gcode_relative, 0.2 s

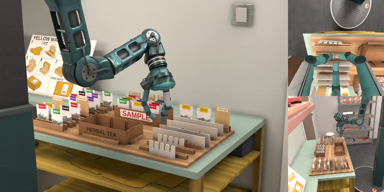R 389 -63 139, -1 0 -100, 17 98 0, 20, tips 0 -19 152, 16 9 152, -15 9 153. Base. Camera -548 -1203 614, 59 76 -27, 79 -61 -1

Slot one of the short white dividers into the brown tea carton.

G91 G1 X0.0 Y0.0 Z0.0 A0.0 B0.0 C0.0 S20.3
M100 (base) 13.2 0.2 2.0
